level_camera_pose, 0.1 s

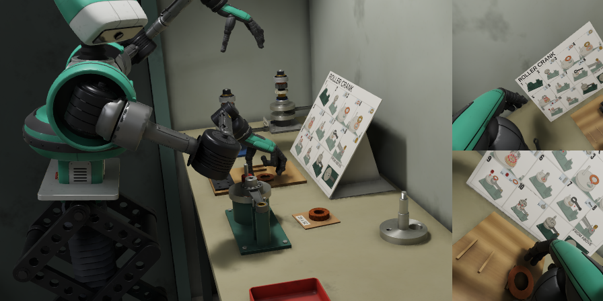R 65 626 1622, 2 100 0, 99 -2 16, 66, tips 15 6 124, 24 87 125, 6 87 125, -10 40 66, -21 39 60. L 27 276 1799, 1 100 -1, -99 0 -15, 96, tips 15 12 123, 21 -106 124, 4 -106 125, -13 -107 122, -28 -104 102. Base. Camera 660, -3 32 95, 100 8 0
R516656655502600500599498516066t500500500i500500500m500500500r500500500l500500500 L507569700501600499401500485096t500500500i500500500m500500500r500500500l500500500 B500500500

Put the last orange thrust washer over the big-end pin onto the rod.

R516658655502600500599498516067t500499500r499500499
